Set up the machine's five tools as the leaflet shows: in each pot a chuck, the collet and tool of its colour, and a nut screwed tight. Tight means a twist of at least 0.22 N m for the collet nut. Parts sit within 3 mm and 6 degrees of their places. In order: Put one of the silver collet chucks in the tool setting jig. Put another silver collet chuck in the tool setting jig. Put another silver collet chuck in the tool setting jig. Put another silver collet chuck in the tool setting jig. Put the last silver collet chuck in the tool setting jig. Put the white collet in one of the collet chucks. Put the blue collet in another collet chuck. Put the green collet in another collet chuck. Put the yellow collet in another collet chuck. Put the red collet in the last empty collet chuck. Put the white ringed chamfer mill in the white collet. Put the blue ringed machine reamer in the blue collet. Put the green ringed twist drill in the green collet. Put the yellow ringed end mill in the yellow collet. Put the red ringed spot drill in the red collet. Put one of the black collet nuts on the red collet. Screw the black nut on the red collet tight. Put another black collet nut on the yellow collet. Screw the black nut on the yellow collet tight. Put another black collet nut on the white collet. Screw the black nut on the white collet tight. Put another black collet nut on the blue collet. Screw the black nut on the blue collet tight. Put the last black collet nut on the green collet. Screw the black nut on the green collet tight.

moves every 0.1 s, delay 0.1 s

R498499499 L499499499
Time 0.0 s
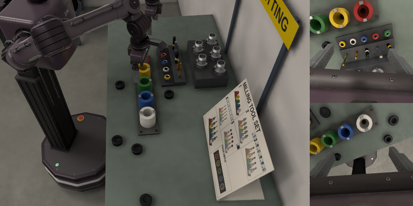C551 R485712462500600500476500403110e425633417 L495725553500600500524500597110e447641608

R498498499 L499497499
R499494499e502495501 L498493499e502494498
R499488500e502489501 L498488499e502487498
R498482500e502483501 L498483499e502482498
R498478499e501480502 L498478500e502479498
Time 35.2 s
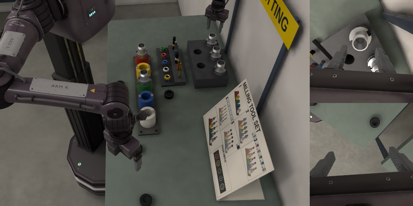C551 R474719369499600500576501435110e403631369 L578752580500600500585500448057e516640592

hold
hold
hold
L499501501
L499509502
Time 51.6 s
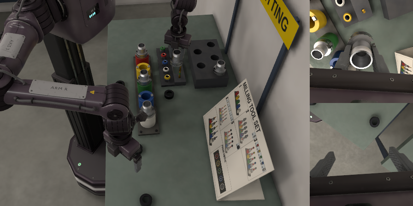C551 R473719368499600500576501435110e402631369 L521737508501600500593500462039e528637575

L457504468
L456503468500499500500
L456503468
L458503469
L466502476e497512456
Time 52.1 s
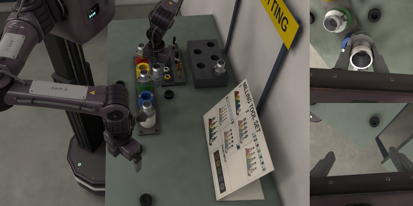C551 R473719368499600500576501435110e402631369 L498742490500600500593500463039e535644546

L477500484e496506469
L489498493e498501485
Le499499496
L500496502
hold
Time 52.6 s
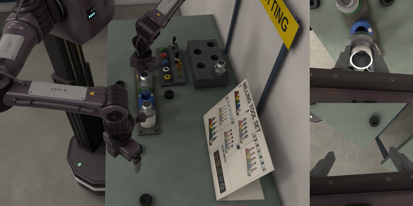C551 R473719368499600500576501435110e403631369 L487744482500600500593500463039e533648532

hold
hold
hold
L500496502
L500496503
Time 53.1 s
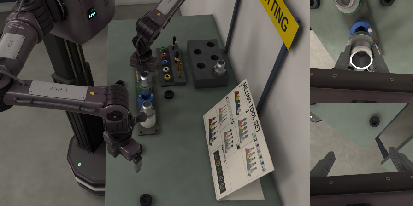C551 R473719367499600500576501435110e402631369 L487744481500600500593500463039e533648532

hold
hold
hold
L499502501500501500500
L499510502500502500500
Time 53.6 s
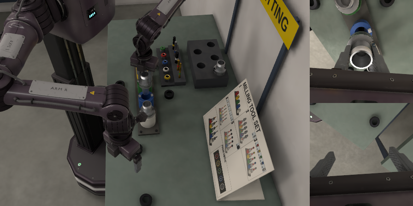C551 R473719368499600500576501435110e403631369 L487744482500600500593500463039e533649532

L499516503
L500520502
L500523501
L499524502e495512496
L499518501e497508497
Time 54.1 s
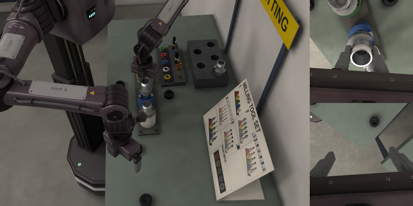C551 R473719368499600500576501435110e403631369 L487757482500600500592500462039e531656531

L499510501e497506498
L500505501e498503499
L499505502e498503498
L499508503e498504498
L499510503e497506497
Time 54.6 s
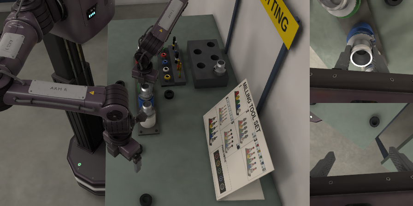C551 R473719368499600500576501435110e403631369 L487762482499600500592501461039e531657531

L499511503e497507498
Le497507498
hold
hold
L499500503
L499489503
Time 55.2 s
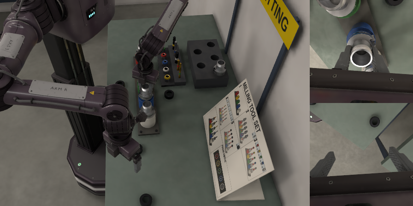C551 R473719368499600500576501435110e403631369 L487762482498600501592502461039e531658531

L499478503
L498468501
L498466501e504481499
L499468501e504482500
L500472501e503485501
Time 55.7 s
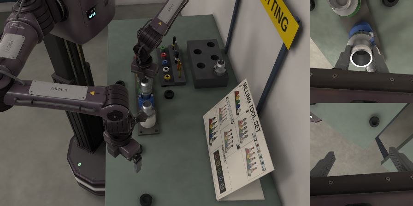C551 R473719368499600500576501435110e402631369 L487750482500600500592500462039e533651532

L500477501e502487500
L500486501e501493501
Le500496500
hold
hold
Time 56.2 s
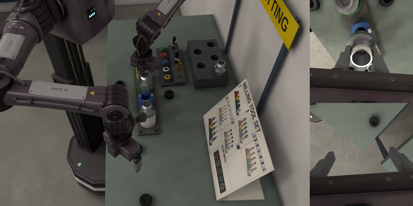C551 R473719368499600500576501435110e403631369 L487744482500600500592500462039e533648532

hold
hold
hold
L499496502
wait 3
L500502501
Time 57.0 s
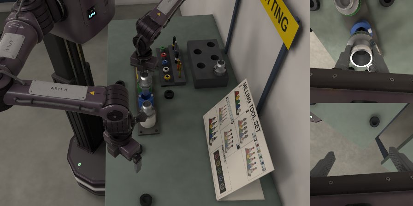C551 R473719368499600500576501435110e403631369 L487744482500600500592500462039e533648532

L500509501500501499500
L499517502
L499521501
L499523502
L499521502
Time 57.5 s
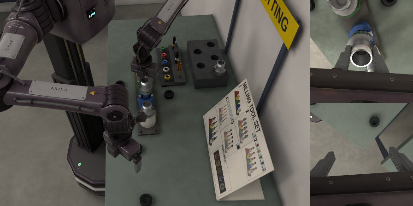C551 R473719368499600500576501435110e403631369 L487756482501600500592499461039e532655532

L499514501
L500507501
L500504501
L499503501e499501498
L499503501e499501497
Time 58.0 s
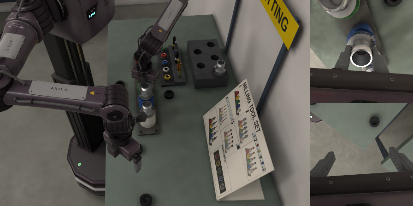C551 R473719368499600500576501435110e403631369 L487762482501600500592499461039e530658531

L500505502e499502499
Le499503500
hold
hold
hold
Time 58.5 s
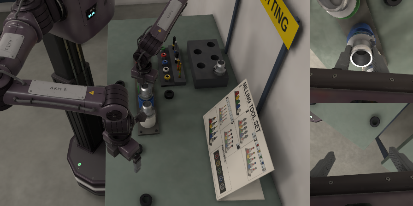C551 R473719368499600500576501435110e403631369 L487762482501600500592499461039e530658531

L500505502500498501500
L500505502500497501500
L500505502500496501500
hold
L500505502500496501500
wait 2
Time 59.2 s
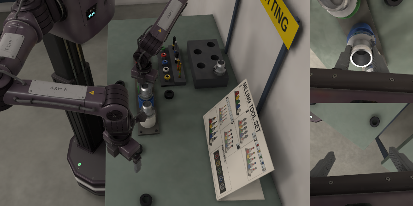C551 R473719368499600500576501435110e403631369 L487762482501600500593499462039e531658531

L500505501501498501500
L500505501501499501500
L500505502500501500500
hold
L500505502500502501500
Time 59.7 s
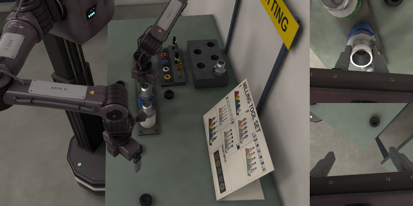C551 R473719368499600500576501435110e403631369 L487762482501600499592499462039e530658531

L500505502501503501500
L500505501501503501500
L500504502500502501500
hold
hold
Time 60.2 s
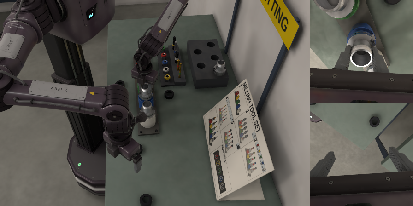C551 R473719368499600500576501435110e403631369 L487763482500600500590500456039e531658531

hold
hold
L500503502500497499500
L500503502500496499500
L500503502500495500500
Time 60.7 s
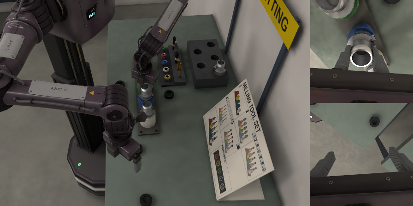C551 R473719368499600500576501435110e403631369 L487763482500600500590500457039e531658531

L500503502500495500500
L500503502500495500500
L500503502500495499500
L500503502500495499500
L500503502500495500500
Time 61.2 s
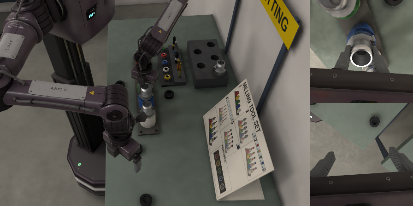C551 R473719368499600500576501435110e403631369 L487763482500600501592500461039e530659531

L500503502499495500500
L500503502499495499500e499501500
L500503502500495499500
L500501502500496500500
hold
